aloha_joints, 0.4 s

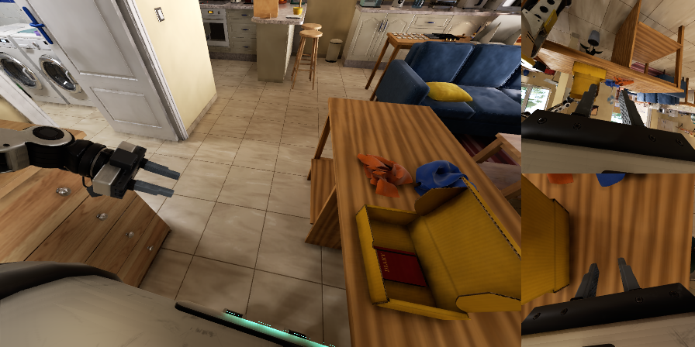R joints 33 113 -72 102 128 -31 -47, 306 -550 954, 41 12 -91, 28 -96 0, 35. L joints 43 105 -71 122 155 -47 79, 301 281 1021, 22 -80 -55, 97 26 0, 40. Torso joints 479. Base. Head 14 50. Camera 115 18 1347, 63 15 -76, 24 -97 0
[0.742, 1.834, -1.246, 2.123, 2.703, -0.812, 1.387, 0.36, 0.568, 1.968, -1.249, 1.772, 2.239, -0.549, -0.813, 0.32, 0.479, 0.000, 0.000, 0.000, 0.243, 0.870]

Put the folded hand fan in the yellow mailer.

[0.741, 1.831, -1.246, 2.122, 2.702, -0.809, 1.387, 0.36, 0.571, 1.971, -1.254, 1.775, 2.243, -0.548, -0.818, 0.32, 0.479, -0.031, 0.003, -0.209, 0.240, 0.869]
